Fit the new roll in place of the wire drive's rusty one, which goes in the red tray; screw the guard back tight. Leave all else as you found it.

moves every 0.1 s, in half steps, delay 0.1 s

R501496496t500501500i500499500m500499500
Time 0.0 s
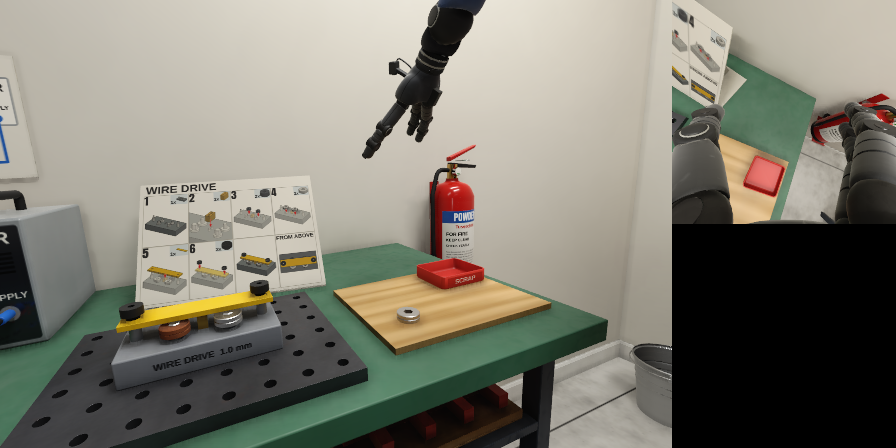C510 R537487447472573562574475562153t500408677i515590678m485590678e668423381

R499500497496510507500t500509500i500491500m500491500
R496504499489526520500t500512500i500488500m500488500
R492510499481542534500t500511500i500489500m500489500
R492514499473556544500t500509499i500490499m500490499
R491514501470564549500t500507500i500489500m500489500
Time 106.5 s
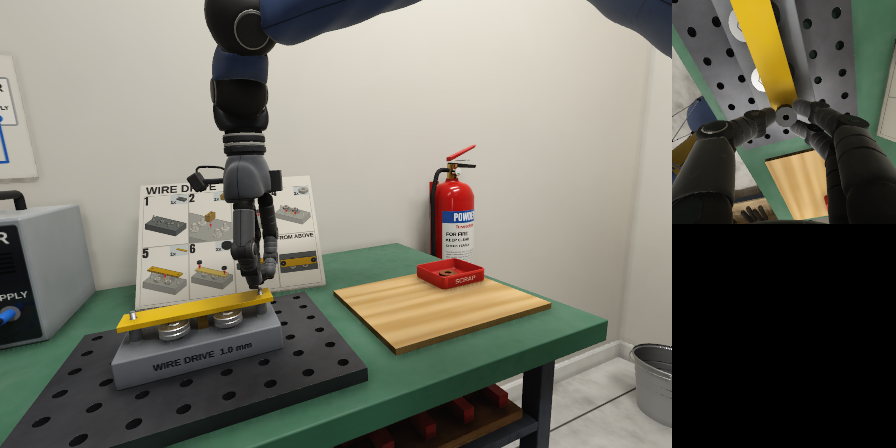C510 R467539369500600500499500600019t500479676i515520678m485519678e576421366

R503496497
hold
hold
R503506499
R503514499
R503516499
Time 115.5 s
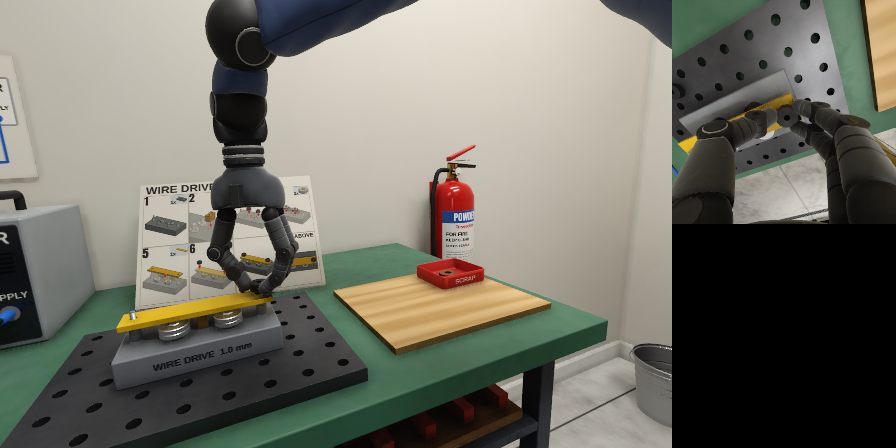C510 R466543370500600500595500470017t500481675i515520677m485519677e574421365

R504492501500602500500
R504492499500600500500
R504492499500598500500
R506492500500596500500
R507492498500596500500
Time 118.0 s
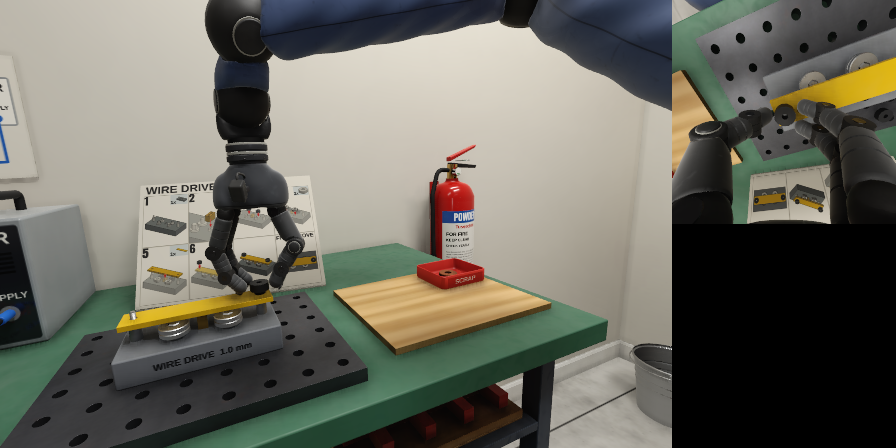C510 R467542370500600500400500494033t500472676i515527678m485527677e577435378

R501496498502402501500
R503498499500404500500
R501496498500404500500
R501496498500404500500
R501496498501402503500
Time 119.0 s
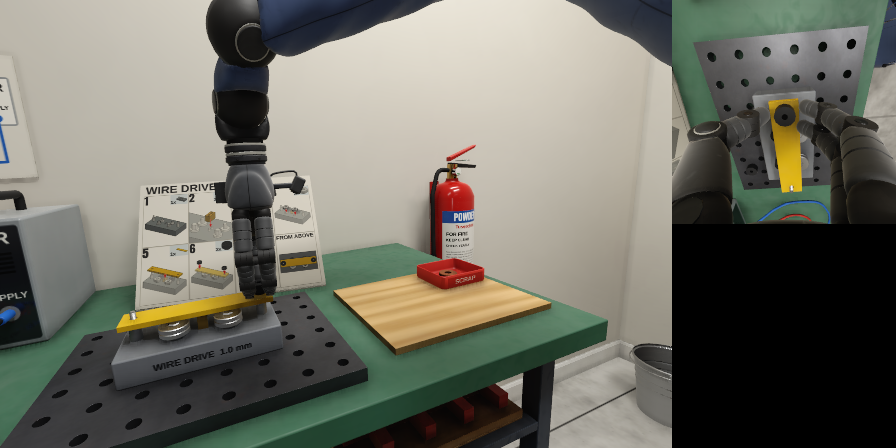C510 R467542370500600500531500405037t500470676i515529678m485529678e575422367

R503496497502398501500
R503496497500398500500
R501498496500400500500
R501496496499400502500
R503496499501398503500
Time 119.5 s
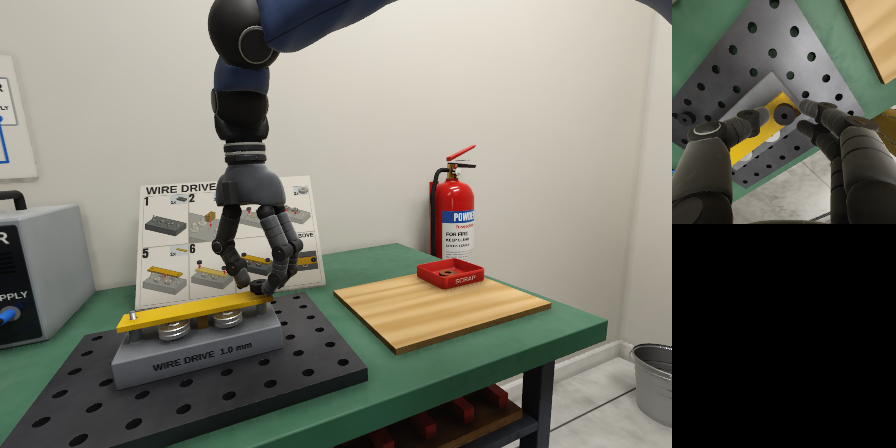C510 R467542370500600500595500470037t500470676i515529678m485529678e573414358

R503496497502398501500
R501498496502398501500
R501500496500400500500
R501500496499402502500e490492486
R501498496499404502500t500506500i500495500m500494500e496500501
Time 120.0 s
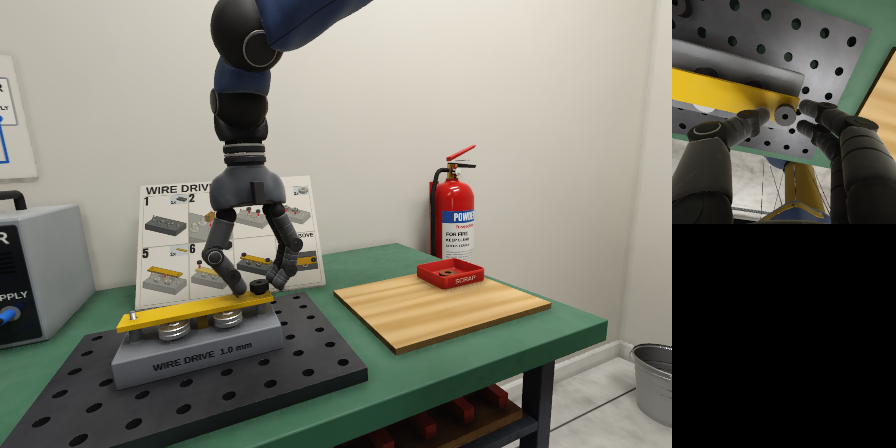C510 R467542370500600500579500561037t500470677i515529678m485529678e570407348

R502496494499404502500t500512500i500489500m500488500e498504508
R504496495502412501500i500489500e498506508
R504496495502448501500t500504499i500497500m500496499
R502496494500482500500t500513494i500490496m500490496
Rt500524488i500481492m500481492
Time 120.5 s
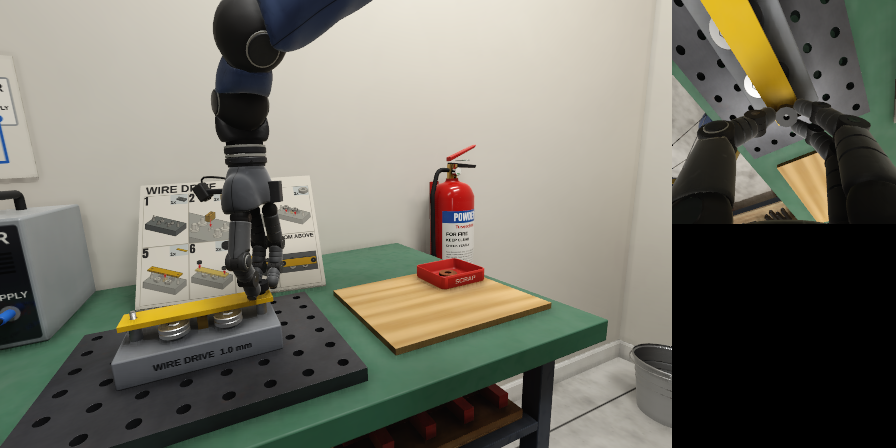C510 R467543369500600500515500599021t500478677i515522679m485521679e570407348

Rt500524488i500479491m500479491
R501496498500512500500t500526487i500477490m500478490
R501494498500548500500t500527486m500477490
R499494497500582500500i500477490m500476490
R498494499500598500500t500528485
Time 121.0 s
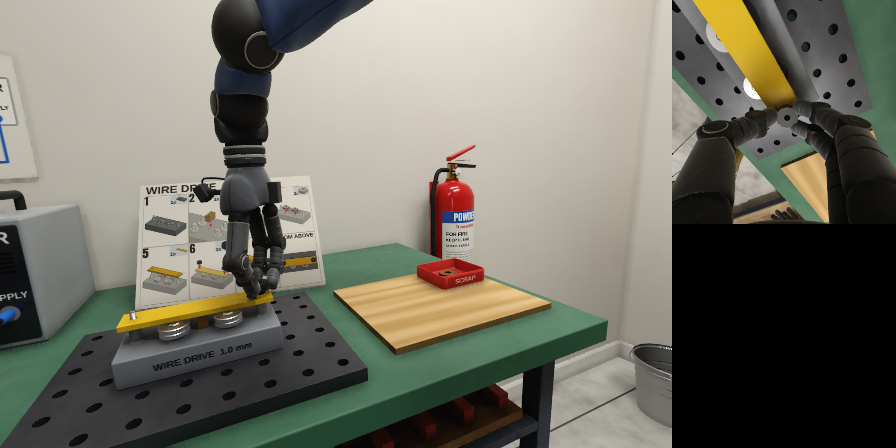C510 R467543369500600500529500596017t500481675i515521677m485520677e571408349

R500494500500602500500
R500494500500604500500
R500494500500602500500
R502494501500602500500
R502494501500602500500
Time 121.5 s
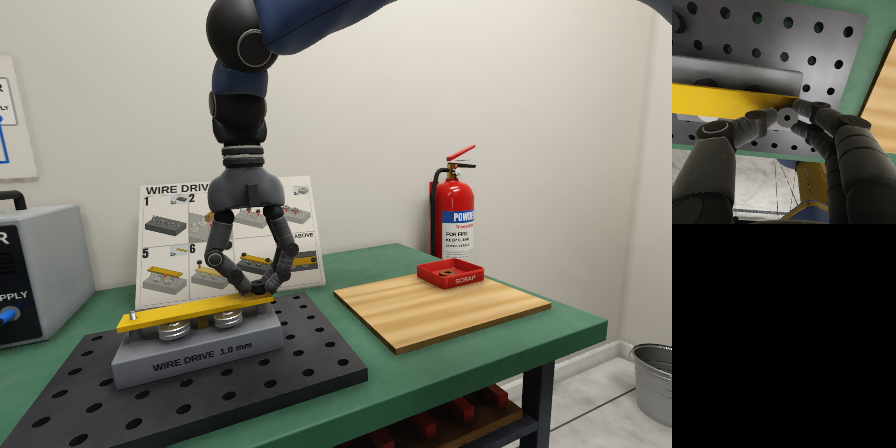C510 R466543370500600500594500533017t500481675i515521677m485520677e573415359

R502494501500602500500
R504494501500602500500
R504494501500602500500
R504494499500600500500
R504494499500600500500
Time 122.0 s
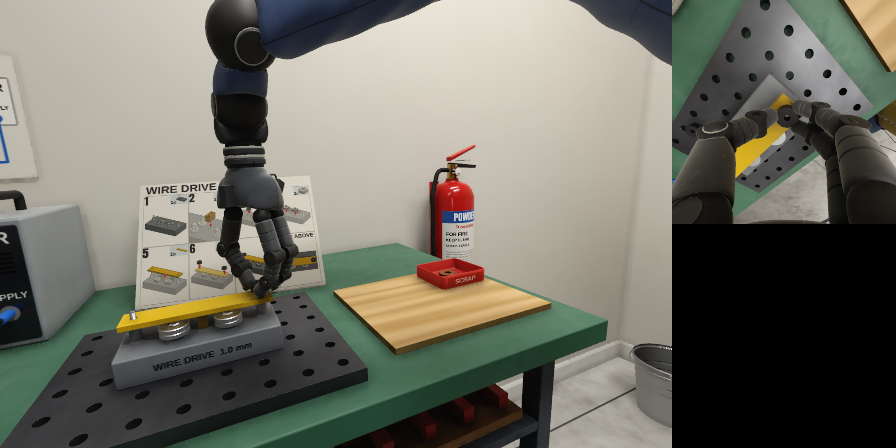C510 R466543371500600500582500442017t500481675i515520677m485520677e575423368

R504494499500598500500
R505494497500596500500
R505494497500596500500
R505494497500596500500
R506494496500596500500
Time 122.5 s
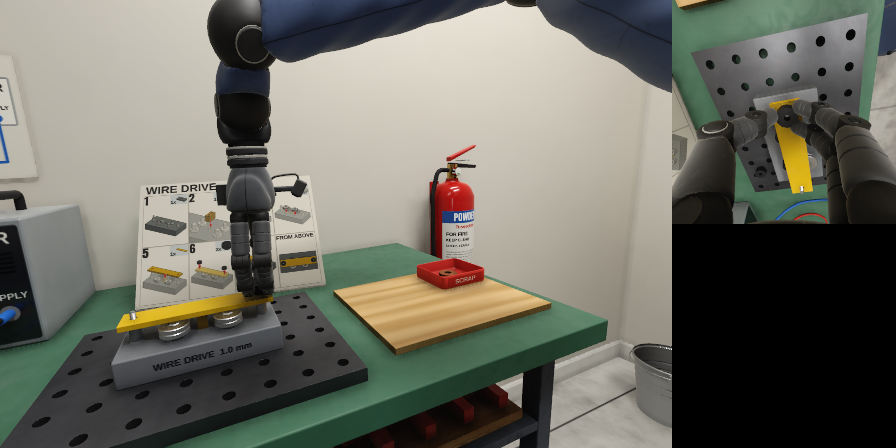C510 R467543371499600500503500400017t500481675i515520677m485520678e577431374

R506494496498596499500
R504494495498598499500
R504494495501596498500
R504494495501596498500
R502494494500598500500
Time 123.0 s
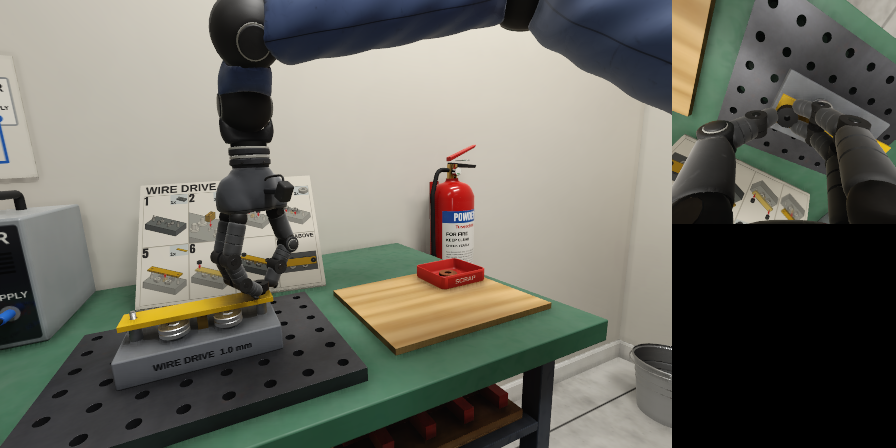C510 R468543371500600500423500436017t500481675i515520677m485520678e577437379

R502494494500596500500
R502494494500594500500
R502494494498592499500t500527486i500477490m500475489
R502494494498590499500t500518492i500485494m500483493e498508506
R500494494500592500500t500504499i500496499m500496499
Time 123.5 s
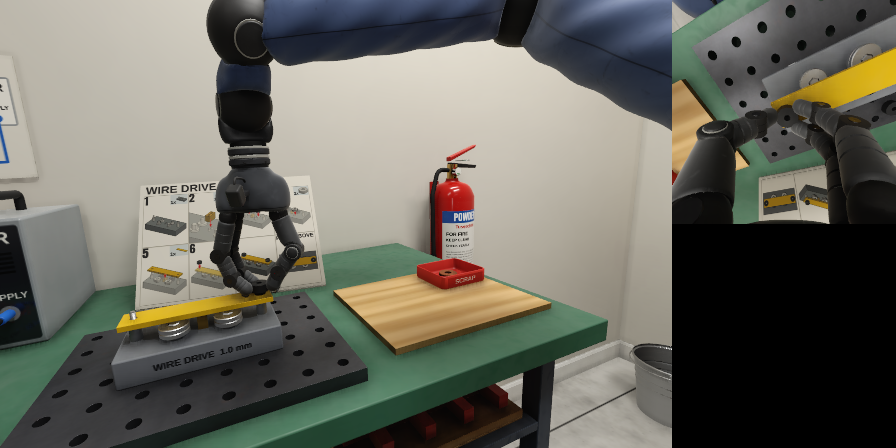C510 R468543370500600500402500519017t500481675i515520677m485520678e577442383

R499492496500578500500t500499500i500501500m500501500e496498499
R501492498500512500500t500498500i500502500m500502500e500470479
R500490500500446500500t500497500i500503500m500503500e500462473
R500490500500414500500t500496500i500505500m500507500e500472479
R500496500499404502500t500493500i500506500m500507500e500482485
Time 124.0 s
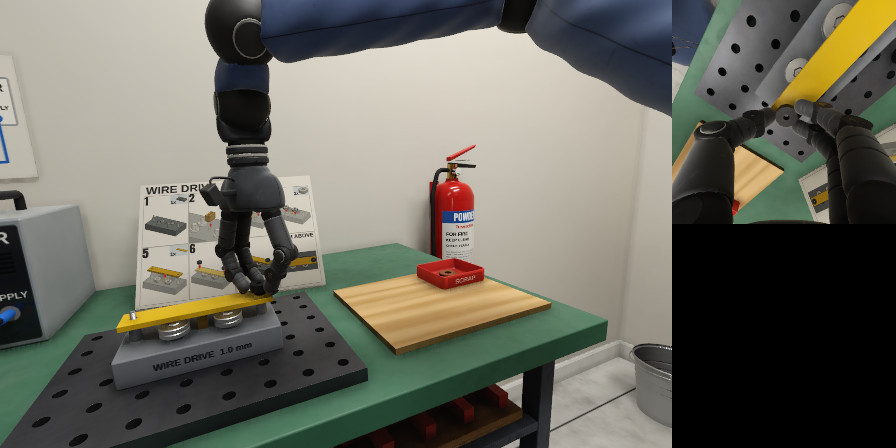C510 R468542370500600500412500547024t500477676i515523677m485523678e576436379

R500498500502402501500
R500498500502402501500m500502500
R501496498500408500500t500498501i500501501
R503496499500412500500e500492494
R503496499499414502500e499502502
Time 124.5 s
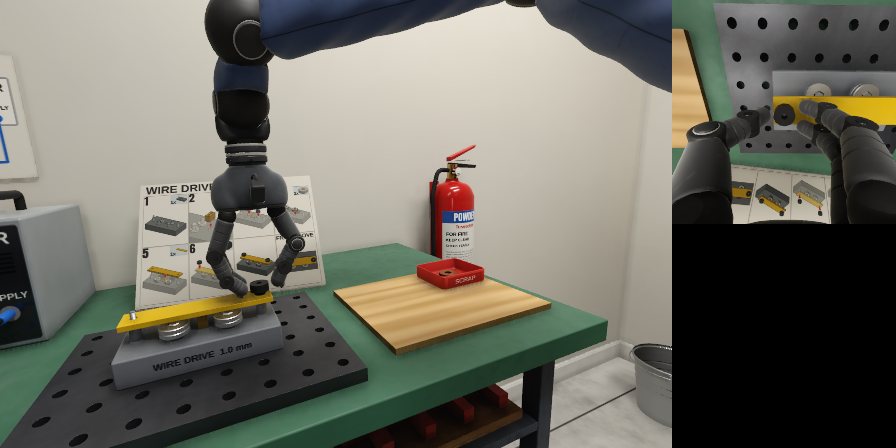C510 R467542370500600500408500461037t500470676i515529678m485529678e576429373

R503496499500410500500
R501496498502406501500
R499496496502404501500
R501496496500404500500
R503496499500404500500
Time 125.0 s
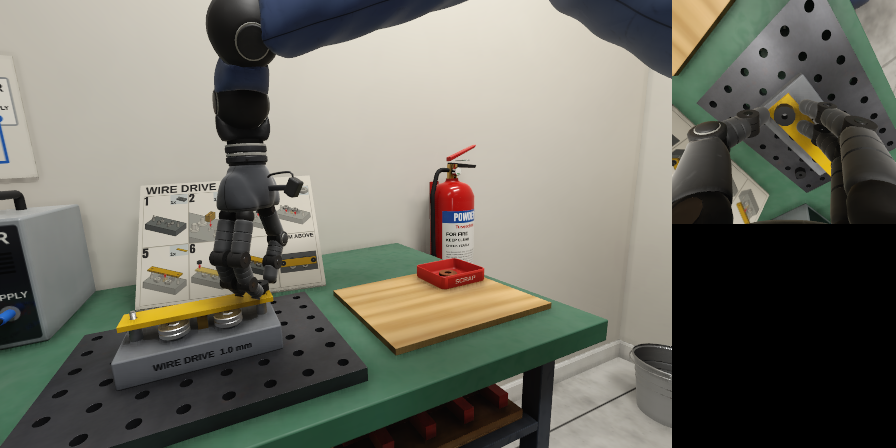C510 R467542370500600500470500405037t500469677i515529678m485529678e576425370

R501496498499402502500
R501498498501400503500
R501496498501400503500
R501496496502400501500
R501496496500400500500
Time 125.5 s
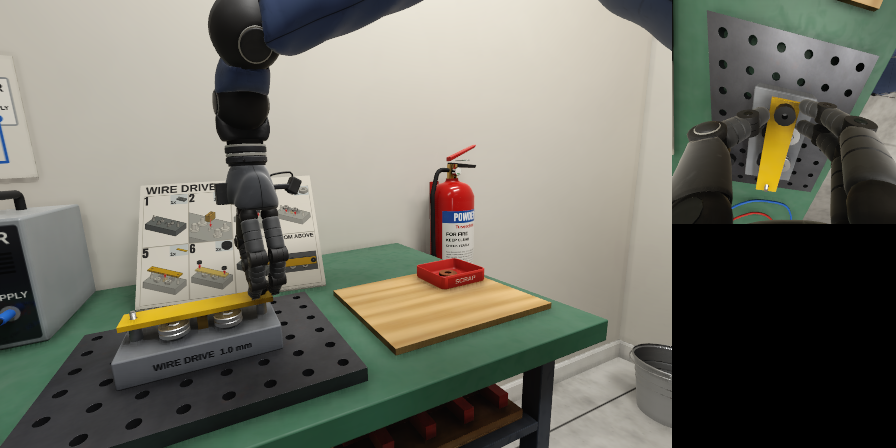C510 R467542370500600500558500419037t500470677i515529678m485529678e575419363

R501498496500398500500
R501496496500398500500
R503496497501398503500
R503496497501400503500e488476467
R503498497500400500500
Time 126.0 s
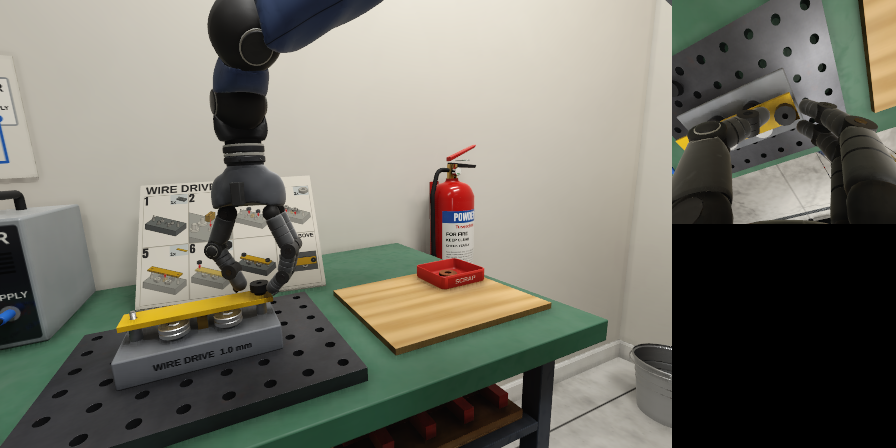C510 R467542370500600500600500500037t500470677i515529678m485529678e572411354

R501498496500402500500
R501500496499404502500e494496492
R503498497499404502500t500502500i500498500m500498500e500506506
R503498497499404502500t500510500i500489500m500490500e499506510
R502496494502404501500t500512500i500488500m500488500e496504507
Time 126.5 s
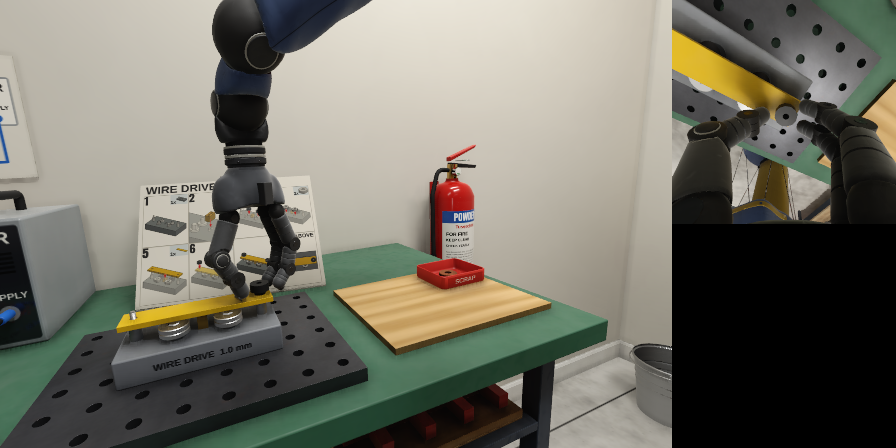C510 R467543370500600500560500580037t500470677i515529678m485529678e570407348

R502496494502428501500t500504499i500496499m500497499
R502498494500468500500t500514494i500489495m500490496
Rt500523489i500480491m500483493
R501496496t500519492i500481493m500484494
Rt500522490i500479492m500482493
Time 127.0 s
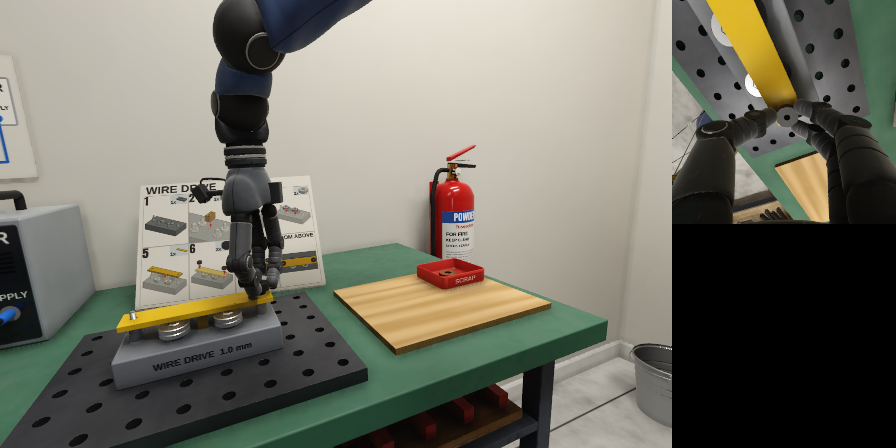C510 R467543369500600500513500599019t500480675i515522678m485521677e570406347

R501494498500528500500t500519491i500481493m500484494
R499494497500568500500t500522490i500478492m500481493
R499494497500594500500t500526487i500476490m500478491
R498494499500602500500t500528485i500474489m500476490
R498494499500604500500
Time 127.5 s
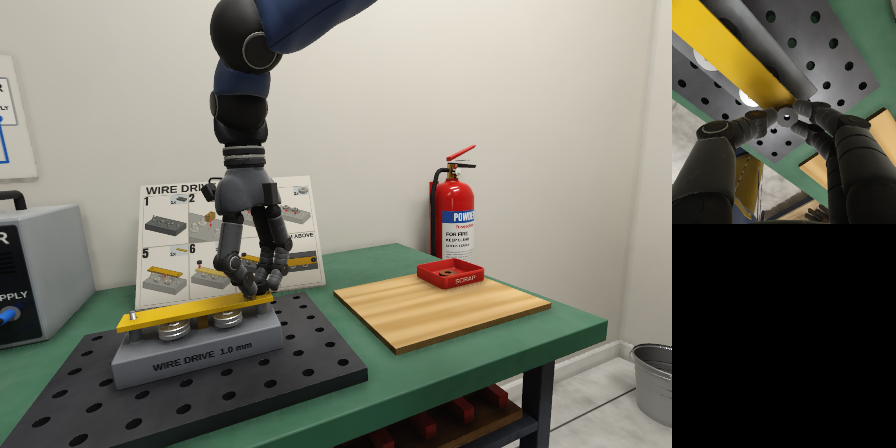C510 R467543369500600500553500585018t500481675i515521678m485520677e571410352

R500494500500604500500
R500494500500602500500
R500494500500602500500
R502494501500602500500
R502494501500602500500
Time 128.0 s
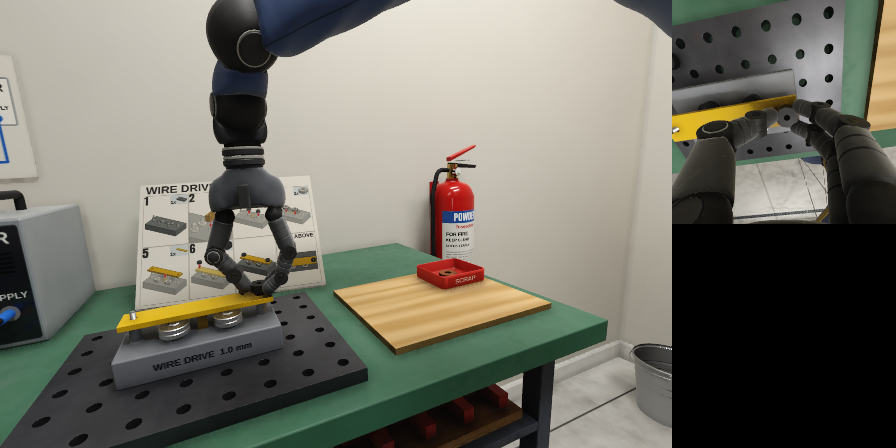C510 R466543370500600500600500504017t500481675i515520677m485520677e573417361

R502494501500600500500
R504494501500600500500
R504494499500600500500
R504494499500598500500
R504494499500596500500
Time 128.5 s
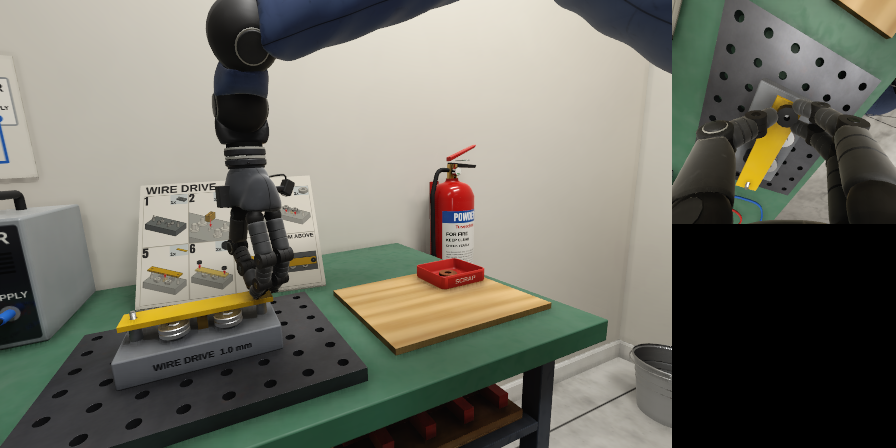C510 R467543371500600500562500422017t500481675i515520677m485520677e575425370

R505494497500598500500
R505494497500598500500
R505494497500596500500
R505494497500596500500
R506494496498598499500
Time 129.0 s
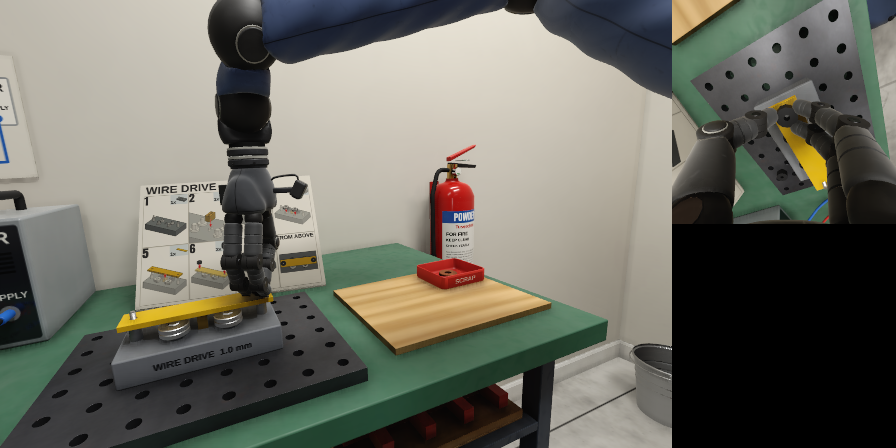C510 R467543371499600500477500403017t500481675i515520677m485520677e577432376

R506494496498598499500
R504494495500598500500
R504492495501598498500
R504492495500598500500
R502494494500596500500t500526487i500475489m500477490
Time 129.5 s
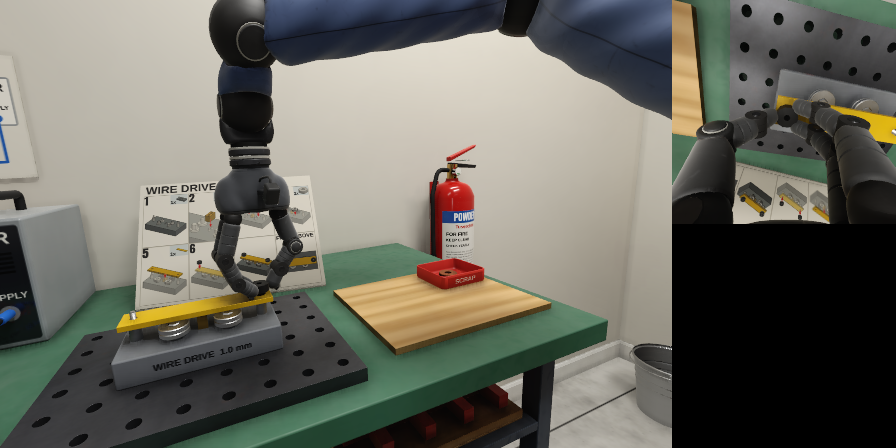C510 R468543371500600500408500460017t500481675i515520677m485520677e577438380

R502494494498594499500t500528486i500474489m500476490
R502492494498592499500
R502494494500568500500i500475489e496500499
R501494496500532500500
hold
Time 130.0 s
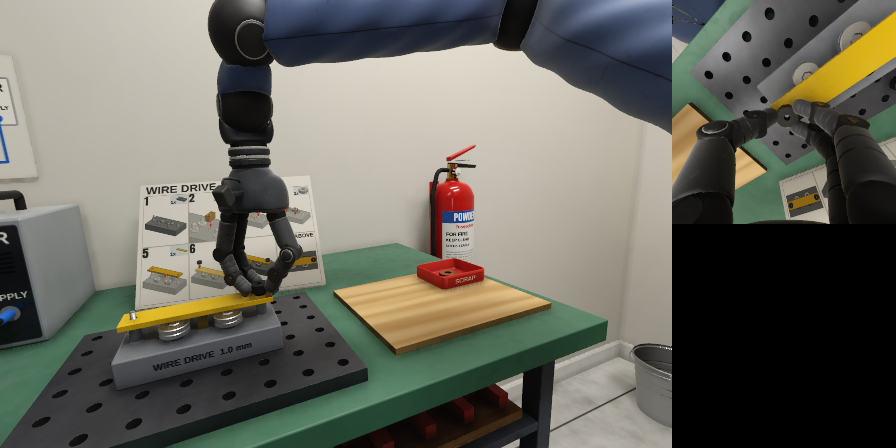C510 R468543370500600500407500537017t500481675i515519677m485520677e577441383

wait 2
Rt500527487i500477490
Rt500513495i500489496m500488496
Rt500499500i500500501m500500501e497488491
Rt500499500i500502500m500502500
Rt500498500i500503500m500503500
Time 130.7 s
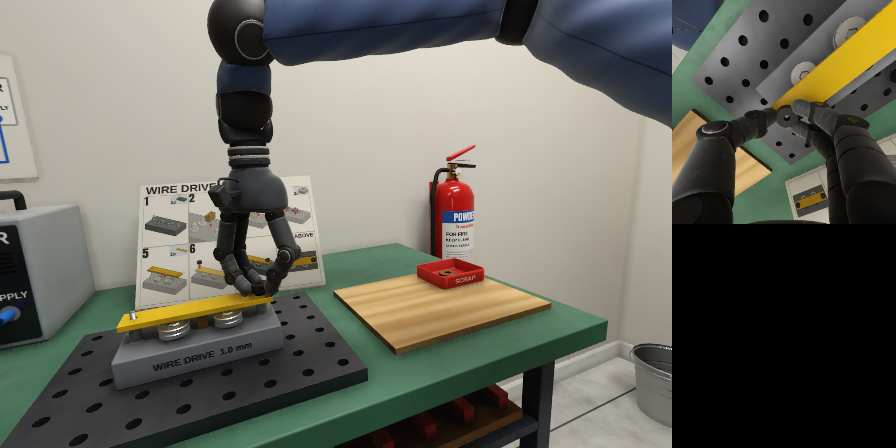C510 R468543370500600500408500540019t500479675i515520678m485521678e577440381

R503496499t500497499i500504499m500503499
Rt500492500i500509500m500507500
Rt500491501i500510500m500508500
Rm500505500
Ri500503500m500502500
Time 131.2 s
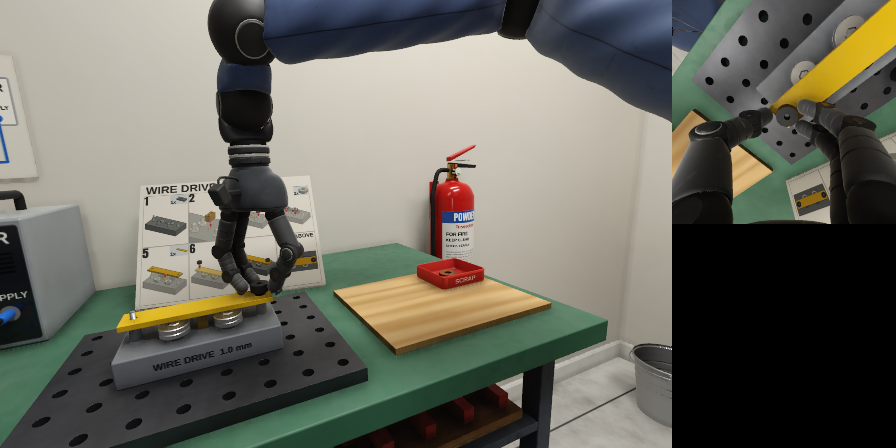C510 R468543370500600500409500541034t500472675i515528678m485528678e577439381

hold
Ri500499500
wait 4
R503498499
hold
hold
R501494496
R501476496e498472480
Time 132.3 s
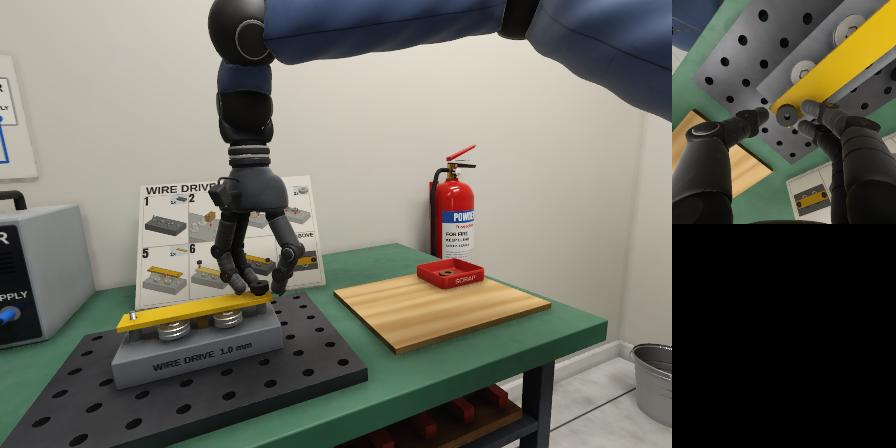C510 R468543370500600500409500541040t500469676i515531678m485530678e577439381

R494456498500496500500e494446460
R464452501502474501500e465446453
R429466507502452501500e429472465
R397484513500436500500e399484468
R383494517500430500500
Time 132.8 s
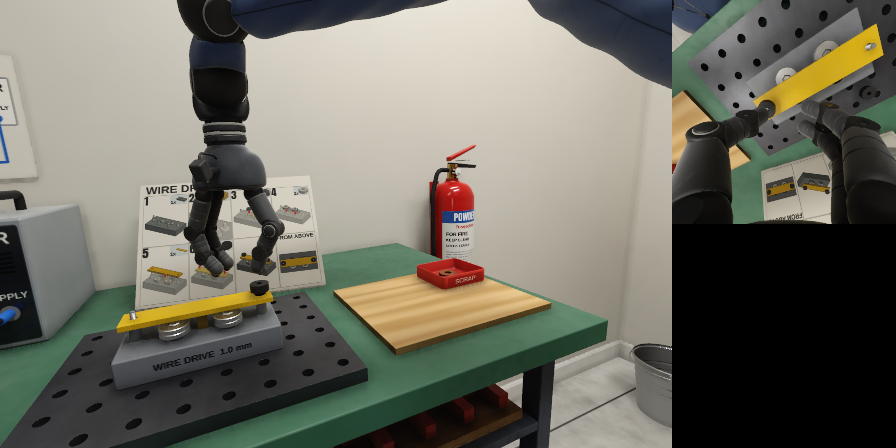C510 R457535371500600500402500517040t500469676i515531678m485530678e570428371

R379496516501428503500
R381496512501426503500
R384502513501426503500
R388514515501428504500e386528468
R417542511501436504500e416560513
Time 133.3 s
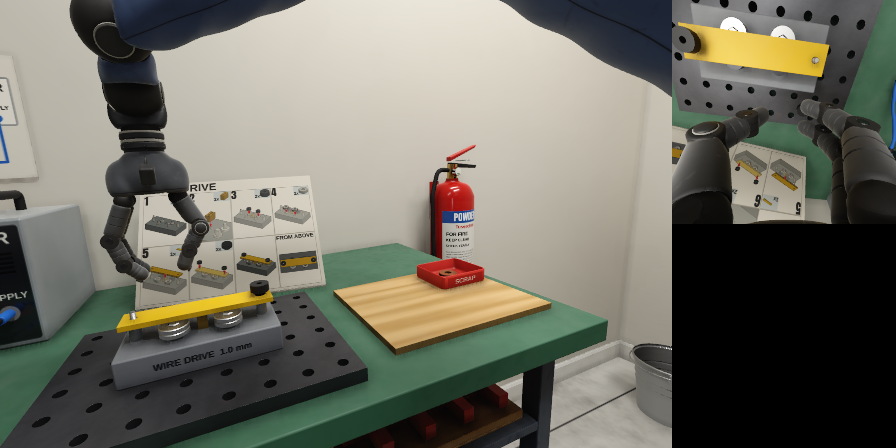C510 R425536375501600500413501451040t500469676i515531678m485530678e537424356

R449566509501442504500e446578544
R480566504501460504500e473572550
R496548499501478503500e488550536
R502522494501490503500
hold
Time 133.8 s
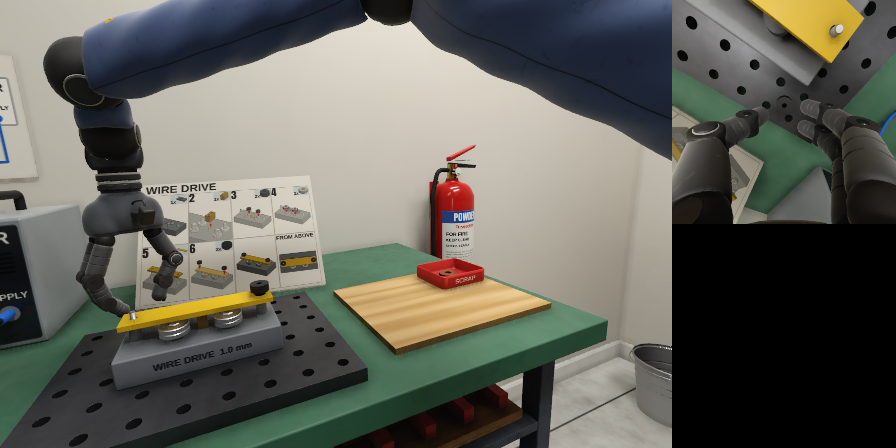C510 R414551377500600500438500422040t500469676i515531678m485530678e524438361

hold
R503498499
hold
hold
R504510501
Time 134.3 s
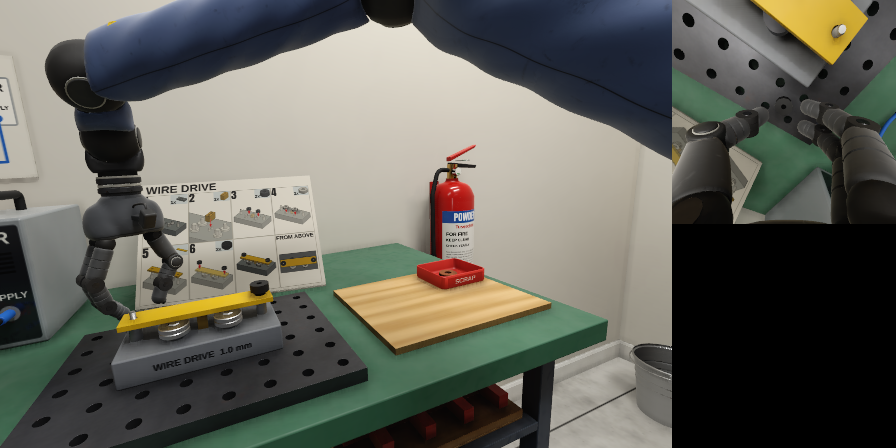C510 R414551377500600500438500422040t500469676i515531678m485530678e525439362

R505524504
R505534504
R502534501
R503528497
R503520497t500504500i500496500m500497500
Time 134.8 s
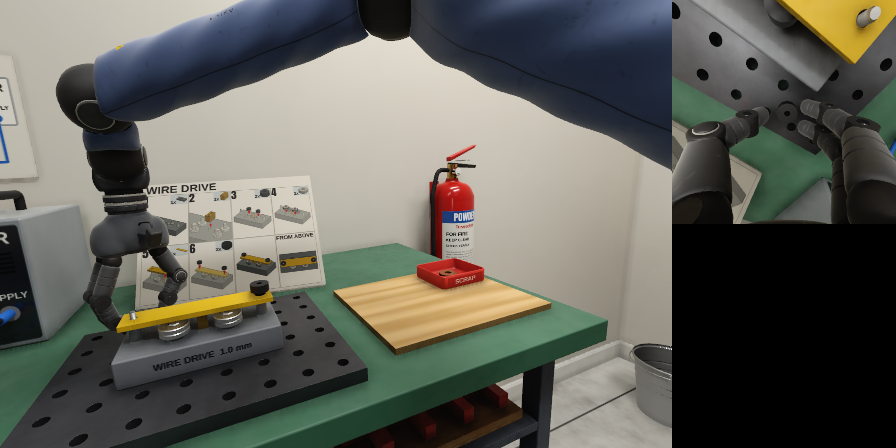C510 R415559378500600500438500422040t500469676i515531678m485530678e524442365

Rt500511500i500488500m500489500
R501500498t500511500m500489500
Rt500510500i500489500m500489500
Rt500503499i500498499m500498499
Rt500508497i500495498m500495498
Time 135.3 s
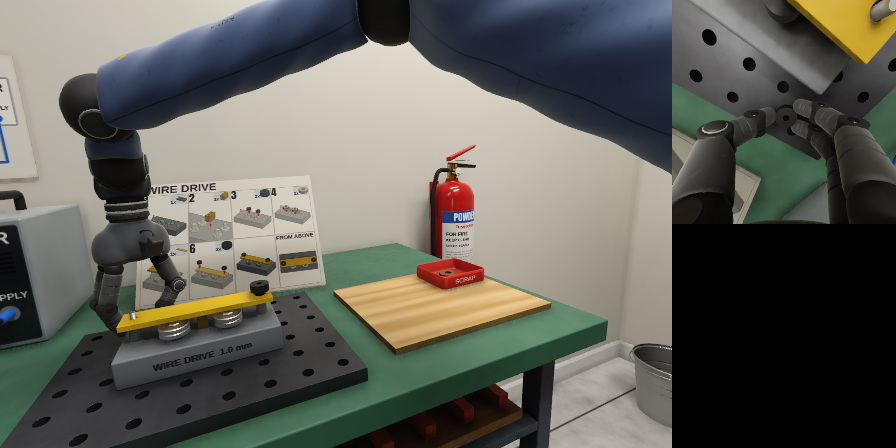C510 R415561378500600500438500422021t500478677i515521679m485521678e524443366

Rt500513494i500491496m500492496
Rm500491496
Rt500513495i500489496m500489496
Rm500489497
hold
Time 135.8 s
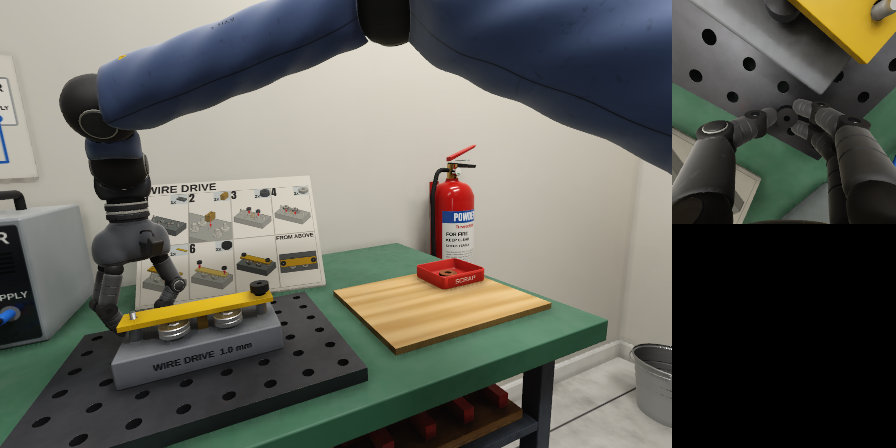C510 R415561378500600500438500422019t500480675i515521677m485521677e524443366

hold
R503474497
R503452497500498500500
R501436496502484501500e498492493
R503436499503464499500e495492490
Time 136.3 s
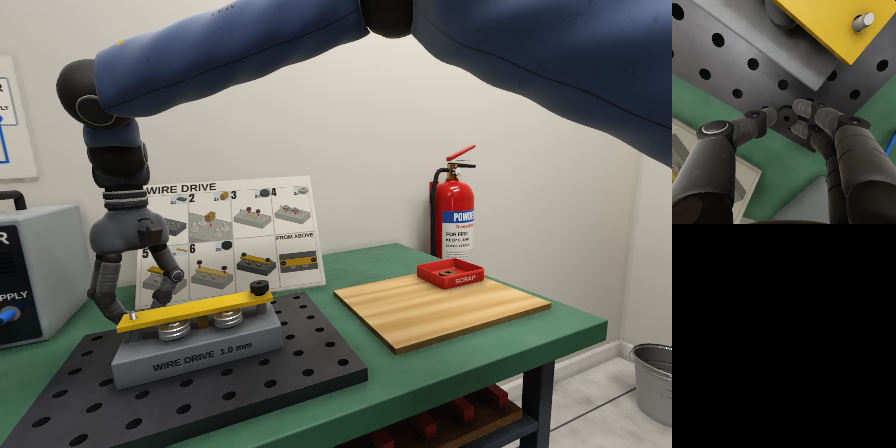C510 R415555378499600500440500420019t500480676i515520677m485521678e525441365

R503446499501438498500
R501458496500416500500
R502466494500406500500
R505466491502406501500
R508468488502406501500
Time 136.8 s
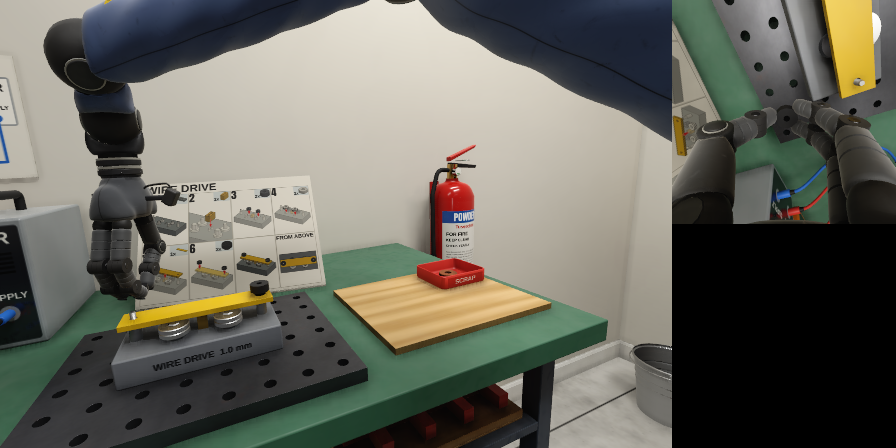C510 R415543377500600500504500400019t500480676i515520677m485521678e526433358

R510470482500406500500e498468466
R512476476500406500500e500480479
R512480475502404501500e506490494
R515486473502404501500e506496500
R514490471500406500500e506496500
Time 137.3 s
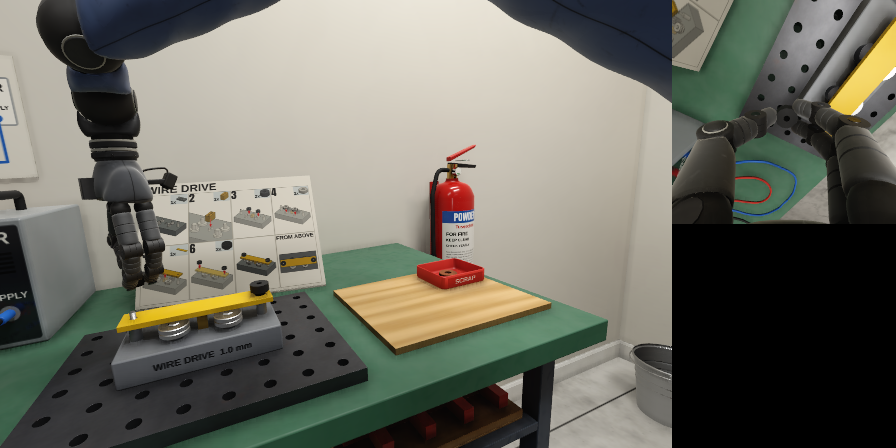C510 R418538372500600500580500441019t500480676i515520677m485521678e528424351

R514492469500406500500e504496499
R515494467500406500500e504496499
R514496469500406500500e506498500
R516496469500406500500e506498500
R516496469500404500500e506498500
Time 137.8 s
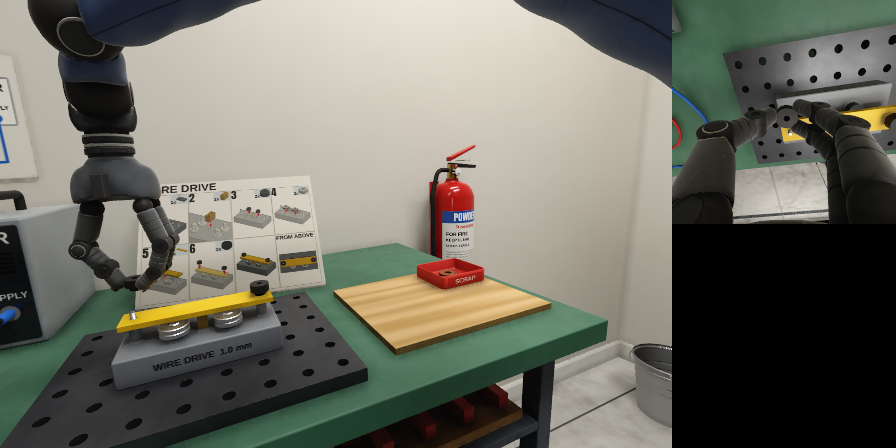C510 R421537365500600500597500525019t500480676i515520677m485521678e532422350

R514496469500404500500e504498499
R514498469500406500500e504498501
R516496469500406500500e506498502
R516498469500406500500e506498502
R514500471500408500500e503502503
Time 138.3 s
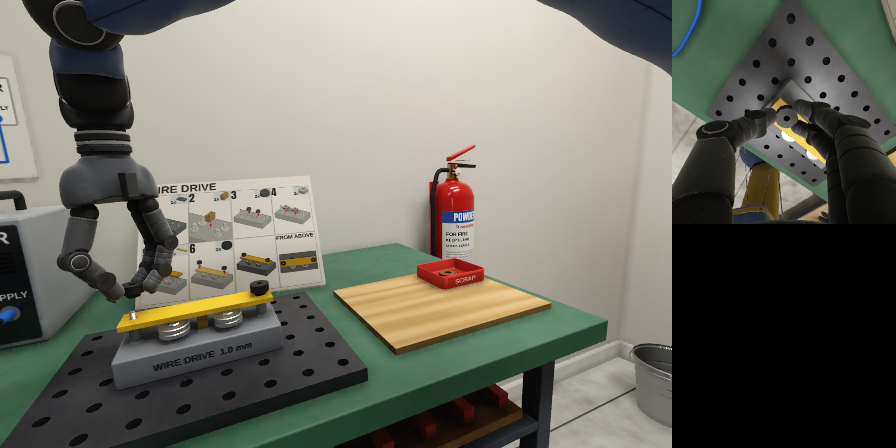C510 R425537357500600500541500591019t500480676i515520677m485521678e536419349

R511504480500424500500e498514518
R506508489498444499500e495528530
R503506497498470499500e492524525
hold
hold
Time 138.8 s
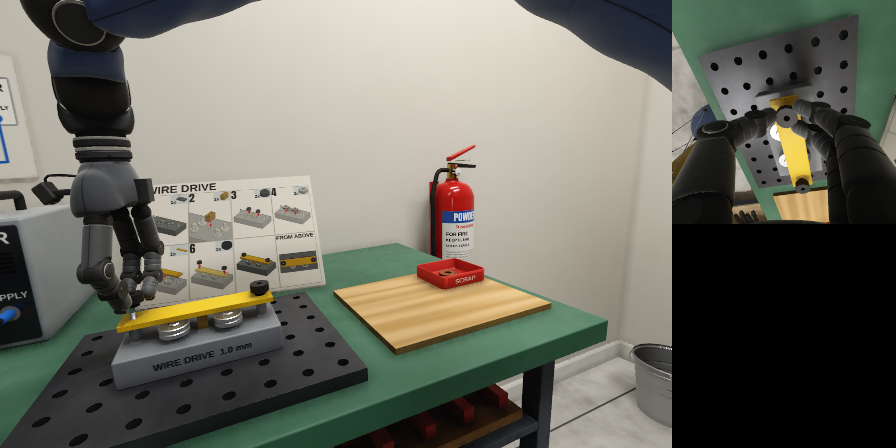C510 R426539354500600499490501599019t500480676i515520677m485521678e537422353

R502496494
hold
hold
R501504498502500501500e493516510
R499512496e489524520
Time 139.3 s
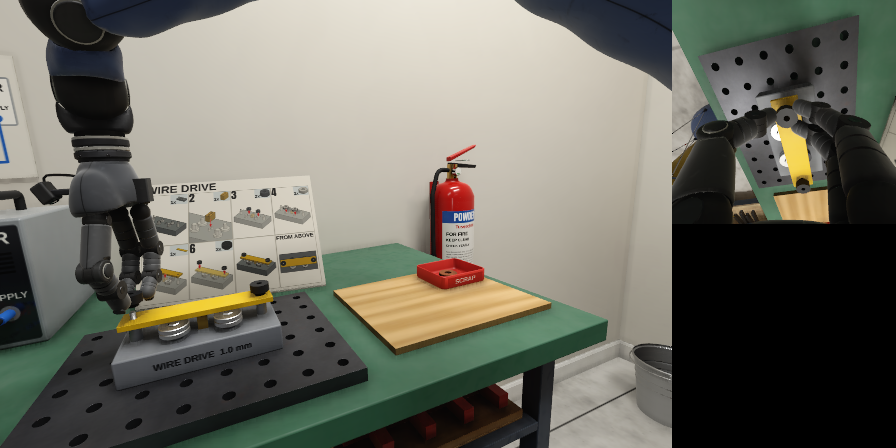C510 R426539353500600500490500600019t500480676i515520677m485521678e537422353

R501516496e488528524
R501512498e491524522
R503506497e493518515
hold
hold
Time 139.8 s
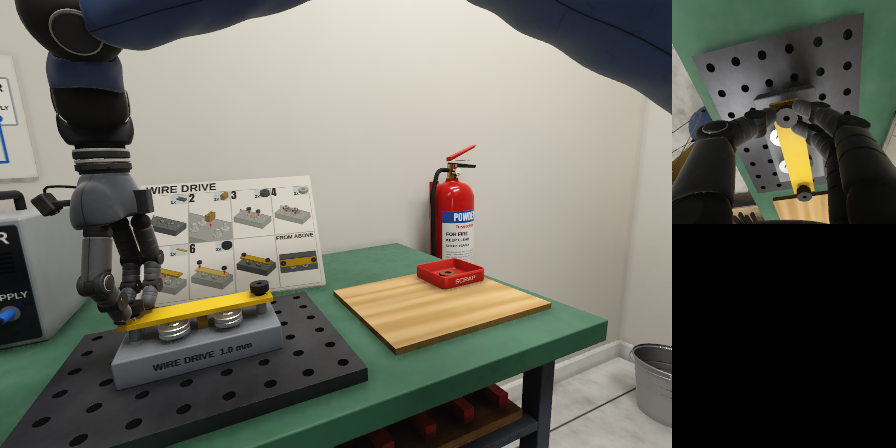C510 R426543353500600500490500600019t500480676i515520677m485521678e536426358

hold
R501498498500540500500t500521491i500484494m500482493e492530525
R499498497500582500500t500530485i500476491m500474489
R498498499498600499500
R498496499500602500500m500475489e491534527
R500496500500600500500i500479491
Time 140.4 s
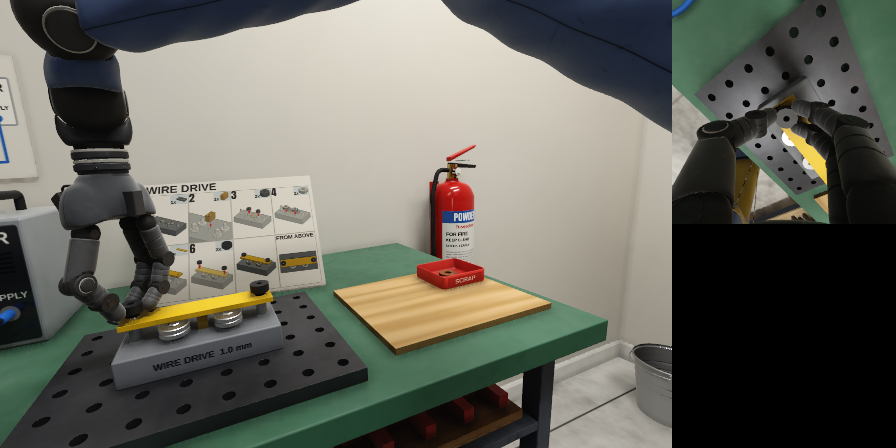C510 R426543353500600500537500593017t500480676i515518677m485520677e535431362

R500496500500600500500t500528486m500477490
R500496500500600500500t500528487i500480492
R500496500499598502500e495532523
R501496503499598502500
R501496503500600500500
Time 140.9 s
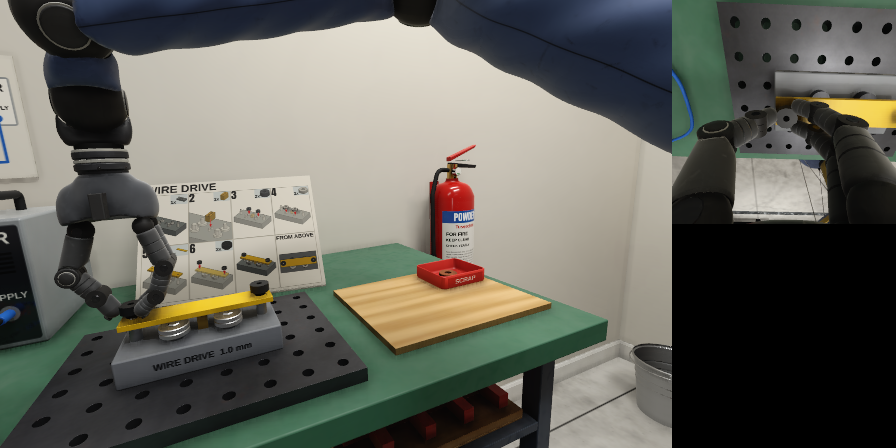C510 R425543354500600500597500525017t500480676i515519677m485520677e535438368

R502496501500600500500t500527487i500481492m500478491e492528518
R502496501500598500500t500526487
R504496501500598500500t500526488
R504496501500600500500e497526516
R504496499500598500500
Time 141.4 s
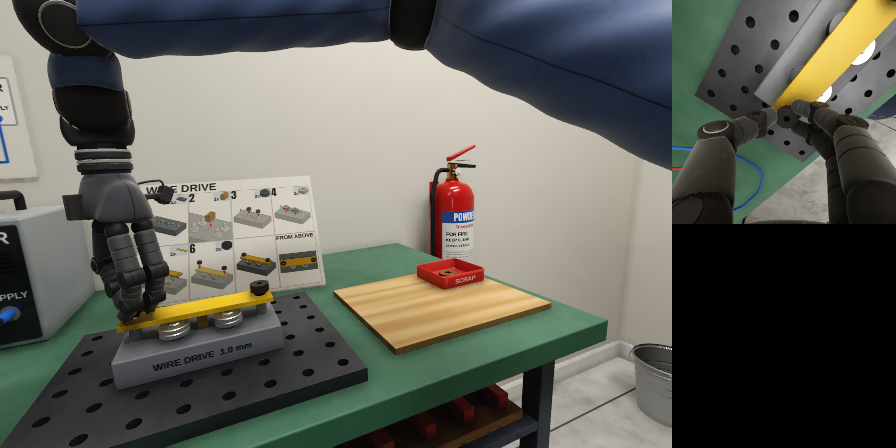C510 R426543355500600500578500437017t500480676i515519677m485520677e534444372

R504496499500592500500
R504496499500588500500
R504496499500588500500
R505496497500588500500e501498498
R505496497502588501500e501486492
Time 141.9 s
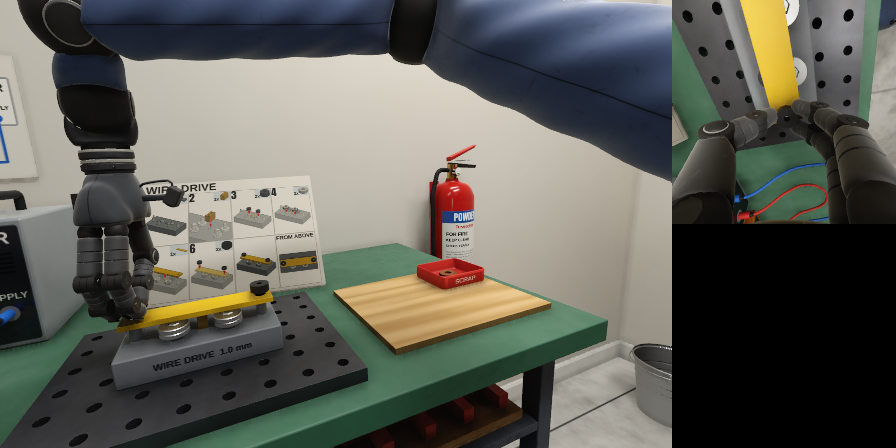C510 R426543355500600500502500400017t500481676i515519677m485520677e534448375

R505496497502592501500
R503496497500592500500
R503496497500590500500
R503496497500588500500e498494493
R503496497500590500500t500525488i500481492m500478491
